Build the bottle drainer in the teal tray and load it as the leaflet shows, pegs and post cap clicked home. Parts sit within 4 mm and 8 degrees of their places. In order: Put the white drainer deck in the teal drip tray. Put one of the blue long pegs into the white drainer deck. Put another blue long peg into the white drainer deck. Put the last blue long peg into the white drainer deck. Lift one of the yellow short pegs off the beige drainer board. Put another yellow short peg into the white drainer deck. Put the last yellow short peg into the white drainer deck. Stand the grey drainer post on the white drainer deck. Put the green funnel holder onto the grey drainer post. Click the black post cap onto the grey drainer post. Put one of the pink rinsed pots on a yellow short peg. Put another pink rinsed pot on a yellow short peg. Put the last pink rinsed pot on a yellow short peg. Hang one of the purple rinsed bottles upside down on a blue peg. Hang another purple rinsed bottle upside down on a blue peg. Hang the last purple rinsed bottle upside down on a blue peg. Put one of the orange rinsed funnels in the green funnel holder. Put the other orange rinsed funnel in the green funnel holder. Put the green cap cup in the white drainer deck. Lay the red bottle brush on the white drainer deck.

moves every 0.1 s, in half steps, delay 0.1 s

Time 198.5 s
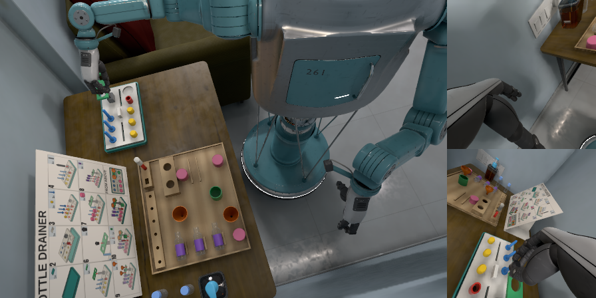C567 R385698396500600499482499402011t515530625i524556626m507556625e454657434 L569710293500596528499472596096t515512623i521394624m504394625e624686341

R460520545
R479530522
R493522507
R498510502
R500502500
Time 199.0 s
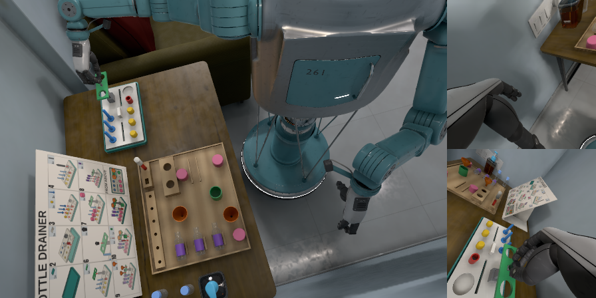C567 R378703404500600500482500402011t515530625i524556626m507556625e449655431 L569710293500596528499472596096t515512623i521394624m504394625e624686341

hold
hold
R500502500496500499500
R500502498492500500500
R499502496489500502500
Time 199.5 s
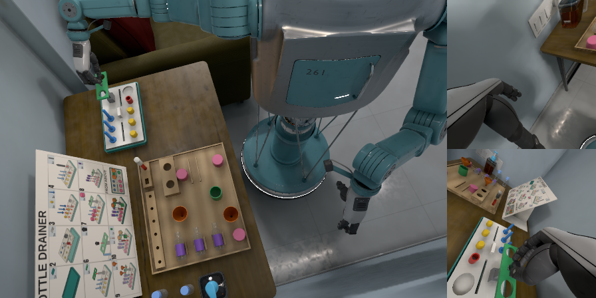C567 R378703404500600497482497402011t515530625i524556626m507556625e449656430 L569710293500596528499472596096t515512623i521394624m504394625e624686341

R498504498490500500500
R500506498
R500510498
R500512500
R500512500
